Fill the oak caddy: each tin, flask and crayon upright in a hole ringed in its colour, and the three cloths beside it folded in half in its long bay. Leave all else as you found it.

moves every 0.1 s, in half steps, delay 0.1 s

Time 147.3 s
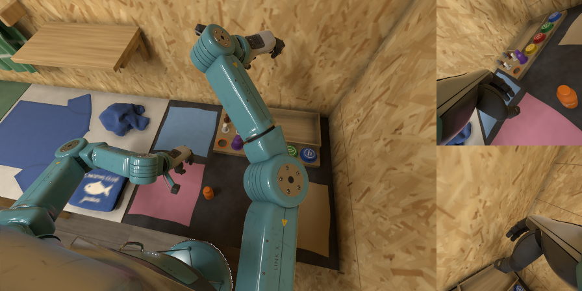C561 R512595376516587546588466534057t515510624i521583626m504583626e514593286 L452664322500600500456500410023t515472624i521434625m504434626e373635317

B477550536
B480544532
B483537526
B487528520
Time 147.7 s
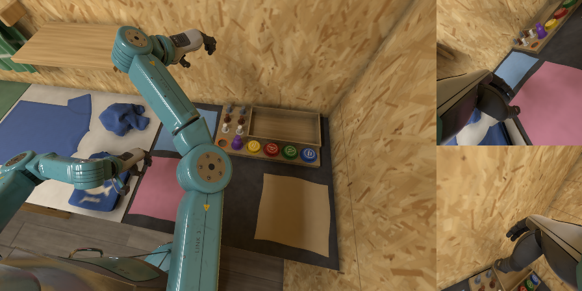C561 R473595379512587547584466543057t515510624i521583626m504583626e484593290 L419664320500600500465500406023t515472624i521434625m504434626e340635307

B492518513
B497507505
hold
hold
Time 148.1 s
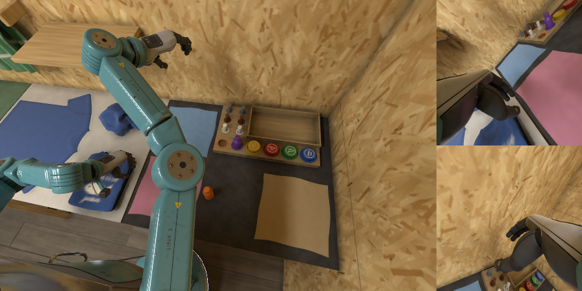C561 R464595380510587547583466545057t515510624i521583626m504583626e477593291 L411664319500600500467500405023t515472624i521434625m504434626e333635304

hold
hold
hold
hold
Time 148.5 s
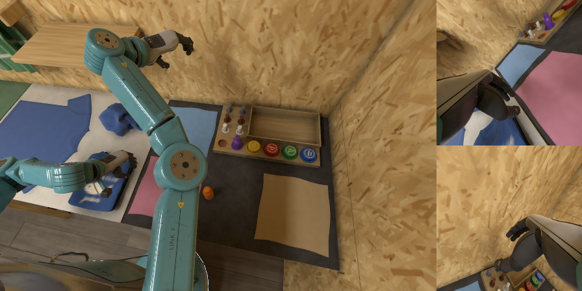C561 R465595380510587547583466545057t515510624i521583626m504583626e477593291 L412664319500600500467500405023t515472624i521434625m504434626e333635305

R503508492498498499500
R505516482496496500500
R511526471494494498500
R513532464492490497500
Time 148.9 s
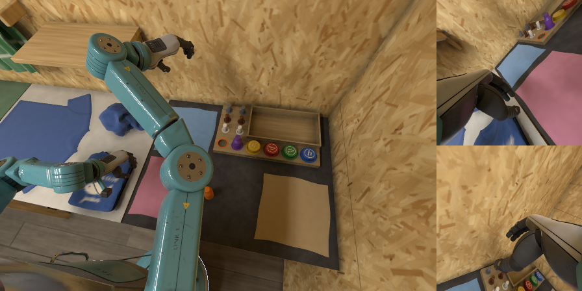C561 R466598376510588546581467548057t515510624i521583626m504583626e482596290 L412664319500600500467500405023t515472624i521434625m504434626e333635305

R515544453488488497500
R517552442485486498500
R519558436485486498500
R521560433483484497500
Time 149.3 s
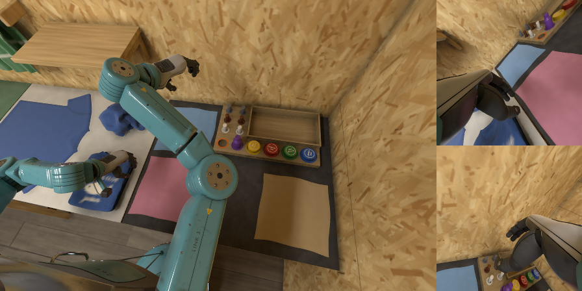C561 R469607366508591540576469557057t515510624i521583626m504583626e492603289 L412664319500600500467500405023t515472624i521434625m504434626e333635305

R521562433483484497500e563540471
R521562433482484495500
R519562432482484495500
R519562432483482497500
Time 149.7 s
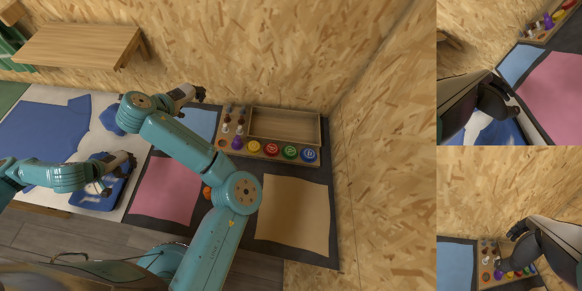C561 R473620351507595530567473569057t515510624i521583626m504583626e505613283 L412664319500600500467500405023t515472624i521434625m504434626e333635305

R521562433483484497500e560516457
R521562433483484497500e568488453
R519560432482482498500e567478450
R518562431482482498500e555496450
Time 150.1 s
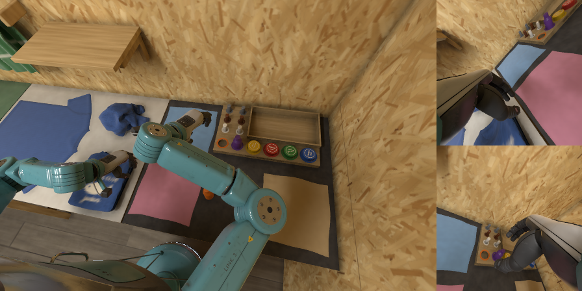C561 R478636334507598519556481581057t515510624i521583626m504583626e522616271 L412664319500600500467500405023t515472624i521434625m504434626e333635305

R515562431484482499500e546512449
R512562429485480502500
R507560429483478504500
R504556429486476503500
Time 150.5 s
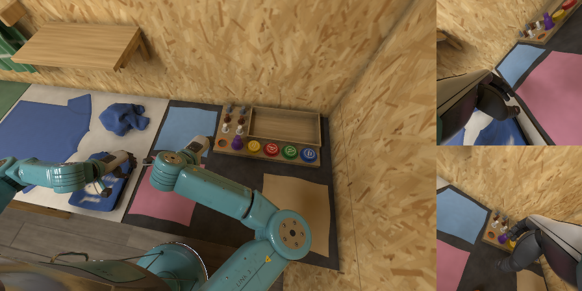C561 R480649319504600509543490590057t515510624i521583626m504583626e531619259 L412664319500600500467500405023t515472624i521434625m504434626e333635305

R503552436488478504500
R501548442490480505500
R500546455491486504500
R500544469493490503500
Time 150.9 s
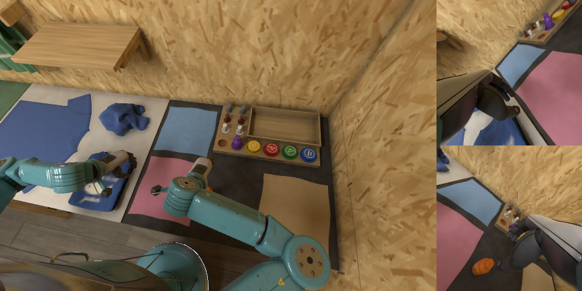C561 R481659306501600502530498595057t515510624i521583626m504583626e537622248 L412664319500600500467500405023t515472624i521434625m504434626e333635305

R501540484496494502500
R501534491
R499526497
R500518500
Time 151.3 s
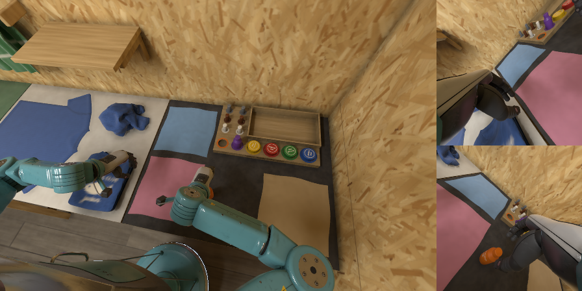C561 R481667304500600500528500596057t515510624i521583626m504583626e538625244 L412664319500600500467500405023t515472624i521434625m504434626e333635305

hold
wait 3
R502500501
hold
R502500501
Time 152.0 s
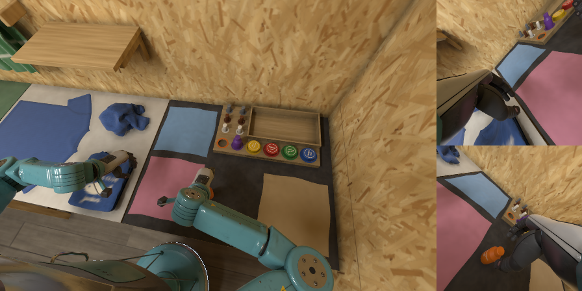C561 R481668304500600500528500596057t515510624i521583626m504583626e538625244 L412664319500600500467500405023t515472624i521434625m504434626e333635305

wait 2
R500512500500498500500
R500526500
R500540500e498510496
R500546500e499510494
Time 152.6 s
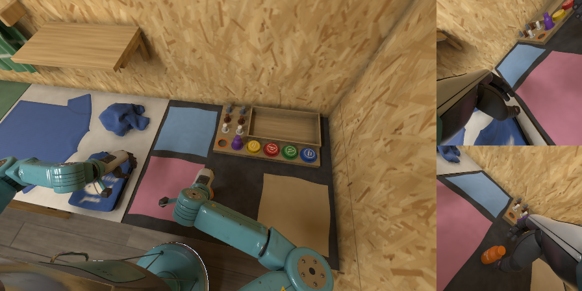C561 R481671304500600500527500596057t515510624i521583626m504583626e538627243 L412664319500600500467500405023t515472624i521434625m504434626e333635305

R500544500
R498536499
R498528499
R500518500
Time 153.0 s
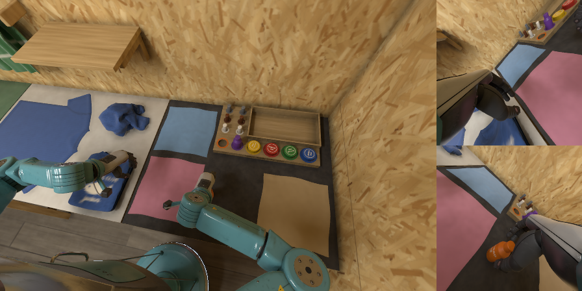C561 R481679304500600500527500596057t515510624i521583626m504583626e538629242 L412664319500600500467500405023t515472624i521434625m504434626e333635305

R500508500
hold
hold
Rt500505500i500495500m500495500
hold
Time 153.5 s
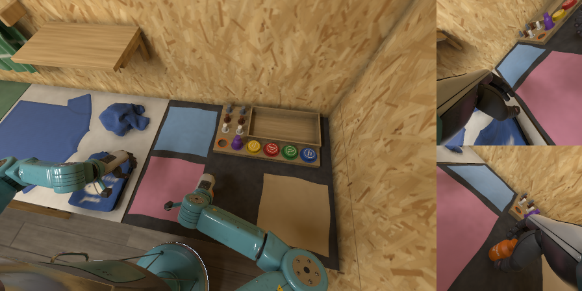C561 R481682304500600500527500596057t515510624i521583626m504583626e537630242 L412664319500600500467500405023t515472624i521434625m504434626e333635305

Rt500505500i500495500m500495500
Rt500504500i500495500m500494500
Rt500504500i500495500m500494500
Rt500504500i500494500m500494500
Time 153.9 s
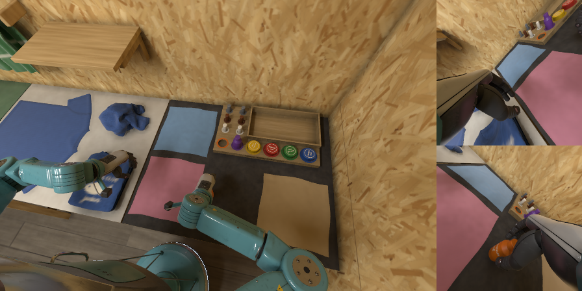C561 R481682304500600500527500596046t515516624i521577626m505577626e537630242 L412664319500600500467500405023t515472624i521434625m504434626e333635305

Rt500504500i500494500m500494500
Rt500504500i500494500m500494500
Rt500504500i500494500m500494500
Rt500505500i500494500m500494500
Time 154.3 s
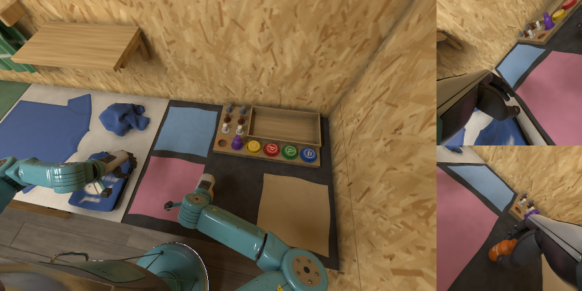C561 R481682304500600500527500596033t515521625i521569626m505568626e537630242 L412664319500600500467500405023t515472624i521434625m504434626e333635305

Rt500501500i500498500m500499500
Rt500507499i500496499m500498499
Rt501514497i500493498m500496498
Rt501517496i500490497m500495498
Rm500495498
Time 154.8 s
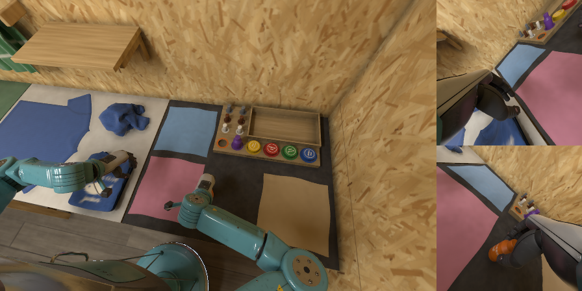C561 R481682304500600500527500596029t515522625i521566626m504566626e537630242 L412664319500600500467500405023t515472624i521434625m504434626e333635305

Rt501517496i499488497m500493498
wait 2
R500488500
R500476500
R500460500
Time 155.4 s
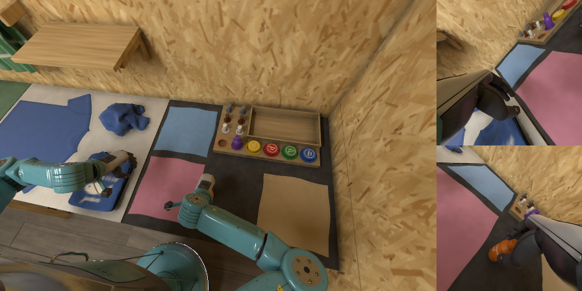C561 R481680304500600500527500596028t515522624i521566626m504566626e538629242 L412664319500600500467500405023t515472624i521434625m504434626e333635305

R501450506
R506448525500496500500
R511454550500494500500
R516472569500492500500
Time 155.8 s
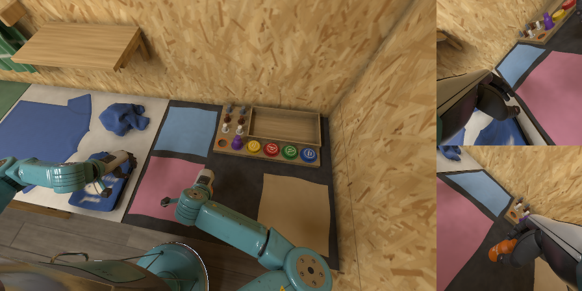C561 R481671306500600500526500597028t515522624i521566626m504566626e538626244 L412664319500600500467500405023t515472624i521434625m504434626e333635305

R518488580500490500500
R520496584501490498500e488492530
R520498584501490498500e486492534
R520498584502490501500e484496533
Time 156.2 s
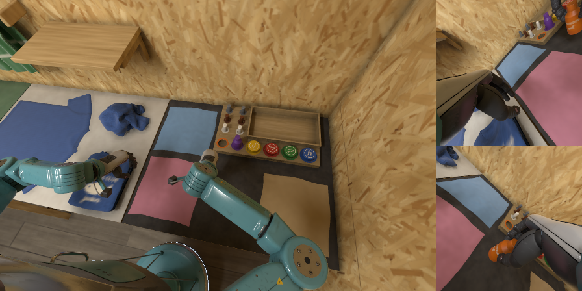C561 R485667324500600500518500598028t515522624i521566626m504566626e535624252 L412664319500600500467500405023t515472624i521434625m504434626e333635305

R522498585502490501500e480498535
R522498585503490499500e477498537
R520498584503490499500e473496540
R519498578502492501500
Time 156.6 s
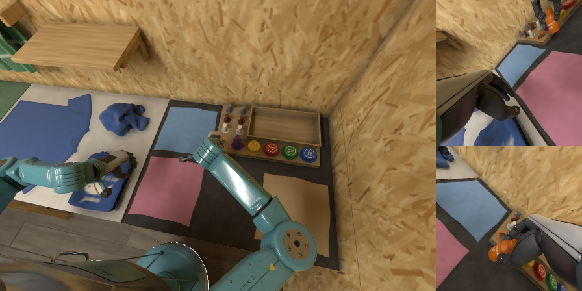C561 R489667340500600500512500599028t515522624i521566626m504566626e531623258 L412664319500600500467500405023t515472624i521434625m504434626e333635305

R517500570502492501500
R515506559503494499500
R512514548501494498500
R507524530
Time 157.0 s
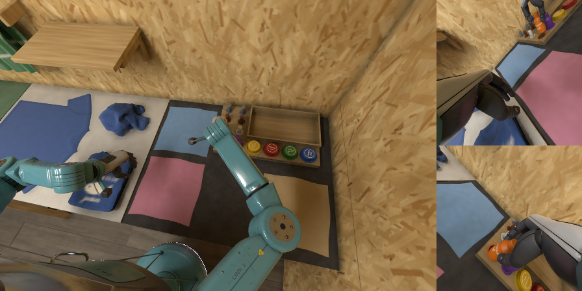C561 R493667355499600500506500600028t515522624i521566626m504566626e525623266 L412664319500600500467500405023t515472624i521434625m504434626e333635305

R503530514
R502526504
R502516501
R500508500
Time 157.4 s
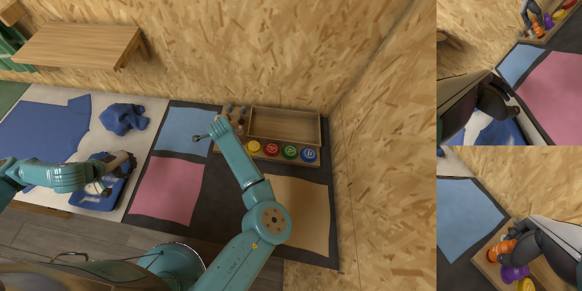C561 R494673360500600500505500600028t515522624i521566626m504566626e522625268 L412664319500600500467500405023t515472624i521434625m504434626e333635305

hold
hold
R501502498503500499500
R501506498504500500500
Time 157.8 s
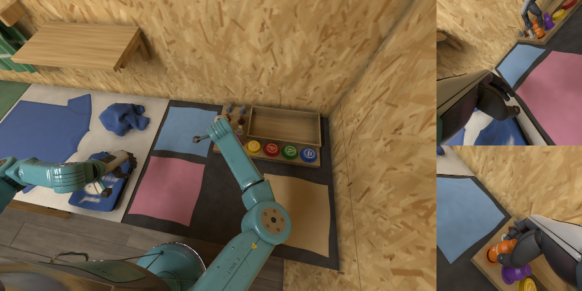C561 R494674360500600501505499600028t515522624i521566626m504566626e522625268 L412664319500600500467500405023t515472624i521434625m504434626e333635305

R501512498
R500514500
R500516500
R500516500
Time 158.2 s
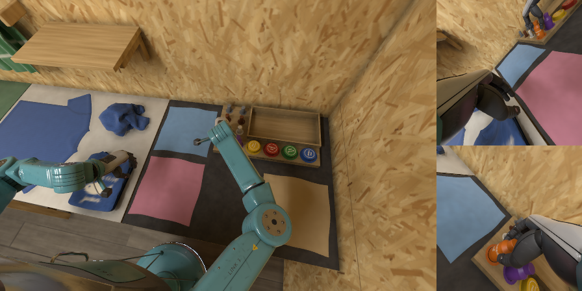C561 R494676360500600502505498600028t515522624i521566626m504566626e522627267 L412664319500600500467500405023t515472624i521434625m504434626e333635305

R500516500
R500512500
R500508500
R500506500
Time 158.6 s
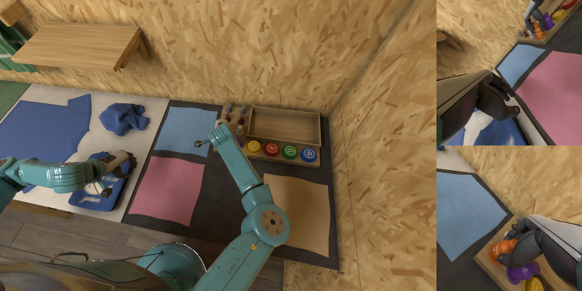C561 R494679359500600502505498600028t515522624i521566626m504566626e522628267 L412664319500600500467500405023t515472624i521434625m504434626e333635305

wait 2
Rt500509499i500494499m500496499
Rt500499500i500499500m500499500
Ri500501500m500501500
Rt500499500i500502500m500502500
Rt500499500i500502500m500503500
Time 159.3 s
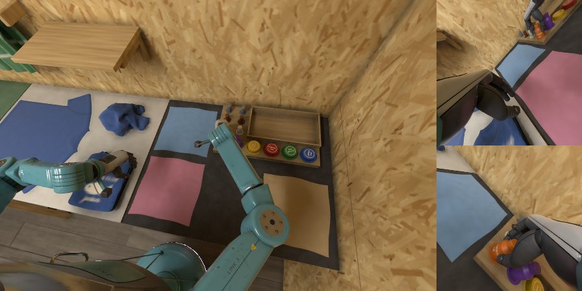C561 R494680360500600502505498600032t515520625i521567626m504567626e522628267 L412664319500600500467500405023t515472624i521434625m504434626e333635305

Rt500498500i500503500m500503500
Rt500492499i500510499m500510499
Rt500491500i500512499m500512499
Rt500495500m500509499
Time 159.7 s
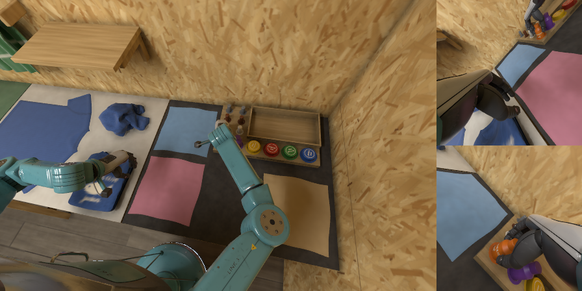C561 R494680359500600502505498600043t515516624i521574626m504574626e522628267 L412664319500600500467500405023t515472624i521434625m504434626e333635305

Rt500499500i500504500m500504500
hold
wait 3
R500490500t500497500i500503500m500503500 L501504498t500505500i500495500m500495500
R500476500 L501506498500498500500t500511500i500489500m500489500
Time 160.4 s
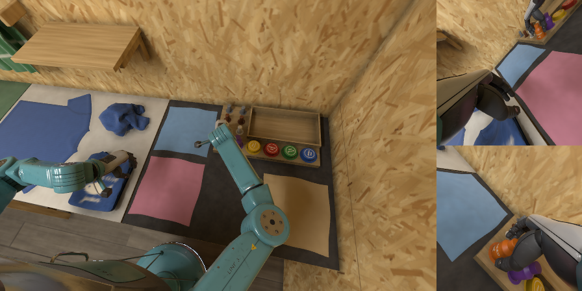C561 R494680359500600502505498600053t515513624i521580625m504581625e522628267 L412664319500600500467500405023t515472624i521434625m504434626e333635305

R500460500 L504510498500496500500t500516500i500484500m500486500
R500448500 L504514498500496500500t500513500m500487500
R498436496e511468502 L505518496501494498500i500493500
R491430487e515466498 L506520494503494499500
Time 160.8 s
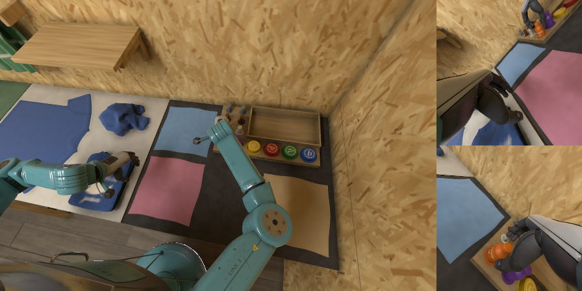C561 R494672359500600503505497600058t515510624i521583625m504583625e523625267 L412666318500600500469500405052t515487624i521419625m504420626e334636304

R480458464500502500500e521482485 L508522495502494501500
R466492441500506500500 L508522495500492500500
R459512429500506500500 L508522495501492498500
R458516428500506500500 L506524494503494499500
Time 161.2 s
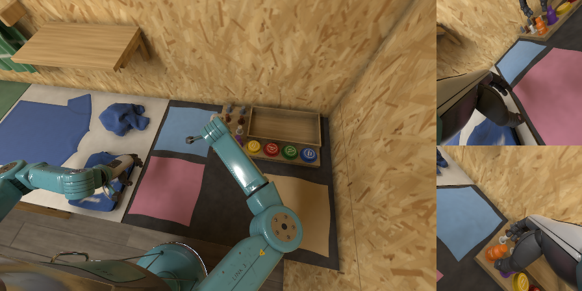C561 R490663352500600503507497600058t515510624i521583625m504583625e527622264 L414670318500600501474501403058t515490624i521417626m504416626e336640303

R458518428 L506522494503494499500
R458518428498506499500 L505522496500494500500
R458518428498506499500 L505524496500496500500
R458518428499506502500e505510484 L504524498500496500500
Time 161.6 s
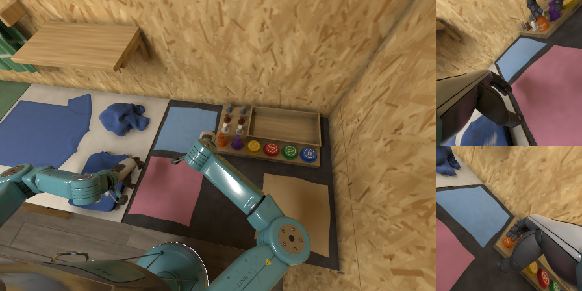C561 R480667335501600503511496599058t515510624i521583625m504583625e531626258 L415676316500600502479502402058t515490624i521417626m504416626e338643302

R459518429499506502500 L504524498
R459516429498506499500 L504524498500498500500
R458518428498504499500 L501524498
R458522431500504500500 L500522500
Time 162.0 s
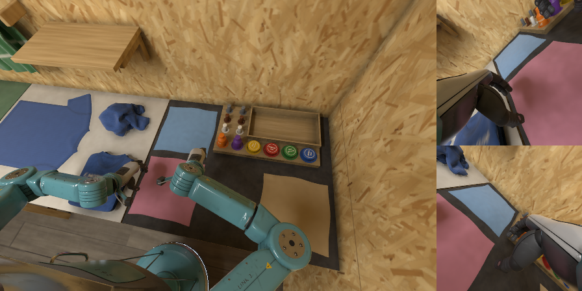C561 R471671319501600503516496599058t515510624i521583625m504583625e530630255 L416681316500600502481502402058t515490624i521417626m504416626e339646300

R466534441500504500500 L500522500
R474544455498504499500e489528498 L500522500
R482552472e490524496 L500518500
R490550486e495522492 L500514500
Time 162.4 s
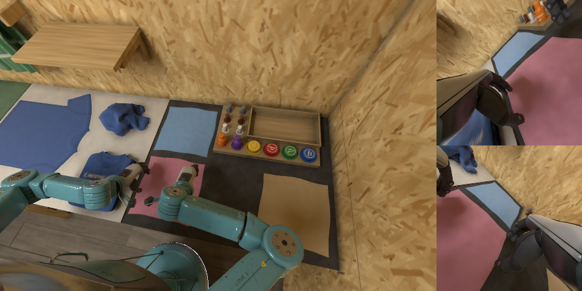C561 R465679308501600503518497598058t515510624i521583625m504583625e528636255 L416686316500600502481502402058t515490624i521417626m504416626e338647299

R496544495 L500512500
R500536500 L500512500
R500526500 L500508500
R500516500 L500504500
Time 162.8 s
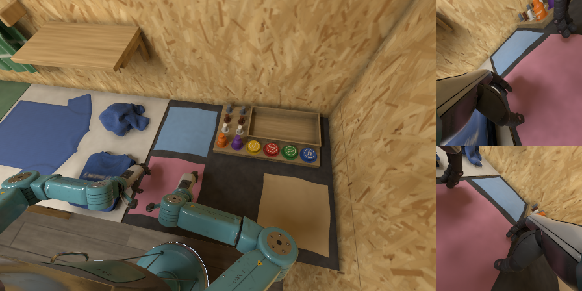C561 R464687307501600503519497598058t515510624i521583625m504583625e527639253 L416688316500600502481502402058t515490624i521417626m504416626e338648298

R500508500 L500502500
hold
hold
hold
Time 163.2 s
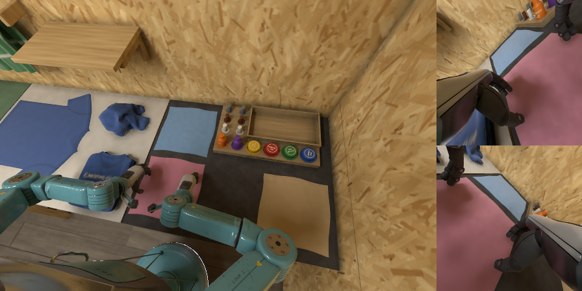C561 R464689307501600503518497598058t515510624i521583625m504583625e527639253 L416689316500600502481502402058t515490624i521417626m504416626e338648298

hold
hold
L502498501
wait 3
R500502500 L500504500
R500506500499500502500 L500508500e499496502
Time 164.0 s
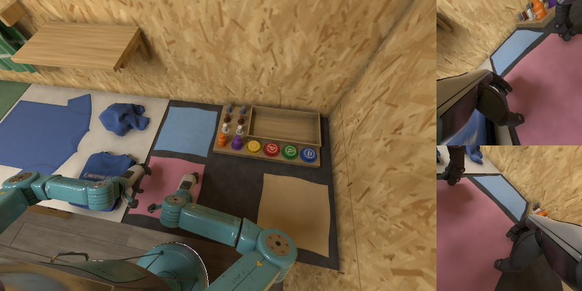C561 R464689307501600503518497598058t515510624i521583625m504583625e527639253 L416689316500600502481502402058t515490624i521417626m504416626e338648298

R500510500 L500510500
R500510500 L500508500
R500510500 L498510499
R500508500 L500510500
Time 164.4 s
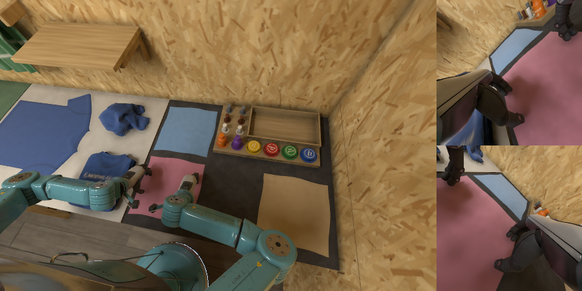C561 R464691307500600502518498598058t515510624i521583625m504583625e527640252 L416690316500600502481502402058t515490624i521417626m504416626e338648298

R500508500499502502500 L500510500
R500508500 L500508500
R500506500 L499506502
L497506501
